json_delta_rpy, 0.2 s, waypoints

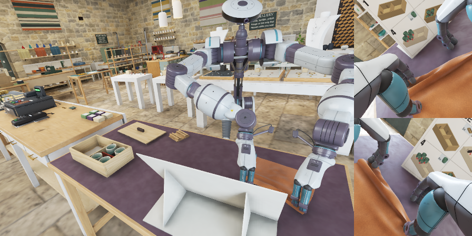R 835 -17 863, -4 0 -100, 99 -16 -4, 58, tips 20 14 153, 30 93 154, 6 93 154. L 904 161 861, -3 2 -100, -84 54 4, 48, tips 22 -22 153, 30 -90 154, 6 -92 154. Base. Camera 1464 -106 1421, -88 -26 -39, -24 97 -11

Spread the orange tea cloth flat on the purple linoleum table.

{"right": {"position": {"x": 18.6, "y": -10.3, "z": 0.0}, "rotation": {"roll": -0.1, "pitch": -2.5, "yaw": 0.2}, "grip": 0.45, "thumb": {"thumb_x": 1.0, "thumb_y": 7.0, "thumb_z": 0.0}, "index": {"index_x": 0.0, "index_y": 0.1, "index_z": 0.0}, "middle": {"middle_x": 0.1, "middle_y": -0.7, "middle_z": -0.1}}, "left": {"position": {"x": 20.7, "y": -4.3, "z": -1.0}, "rotation": {"roll": 0.1, "pitch": 0.2, "yaw": -0.2}, "grip": 0.24, "thumb": {"thumb_x": 0.6, "thumb_y": -14.6, "thumb_z": -1.7}, "index": {"index_x": -1.0, "index_y": 6.1, "index_z": -0.8}, "middle": {"middle_x": 0.0, "middle_y": 4.0, "middle_z": -1.0}}, "base": {"forward": -0.1, "left": -0.3, "turn_left": 0.0}}
